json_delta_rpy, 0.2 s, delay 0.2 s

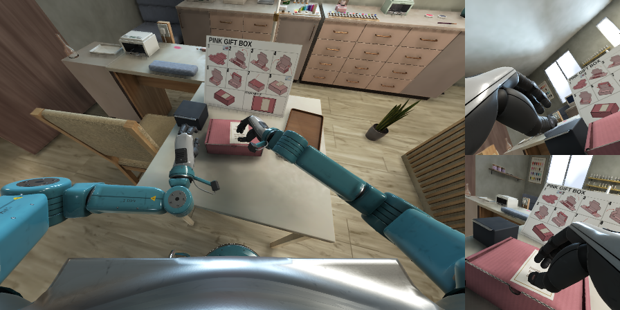R 542 -29 881, 25 55 -80, 95 2 31, 17, tips 15 30 124, 21 63 125, 4 63 126. L 492 125 929, 86 -6 -50, -50 -18 -85, 16, tips 16 -31 125, 21 -62 125, 4 -62 125. Base. Head 0 56. Camera 151 0 1321, 56 0 -83, 0 -100 0

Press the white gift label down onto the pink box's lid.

{"right": {"position": {"x": -1.1, "y": -24.9, "z": 15.2}, "rotation": {"roll": -1.8, "pitch": 0.5, "yaw": 0.2}, "grip": 0.61, "thumb": {"thumb_x": 0.0, "thumb_y": -11.0, "thumb_z": 0.1}, "index": {"index_x": 0.0, "index_y": 11.6, "index_z": 0.0}, "middle": {"middle_x": 0.0, "middle_y": 10.5, "middle_z": 0.2}}, "left": {"position": {"x": -0.1, "y": 6.2, "z": 8.2}, "grip": 0.60, "thumb": {"thumb_x": -0.1, "thumb_y": 11.5, "thumb_z": 0.1}, "index": {"index_x": 0.0, "index_y": -11.4, "index_z": 0.0}, "middle": {"middle_x": 0.0, "middle_y": -11.4, "middle_z": 0.0}}}
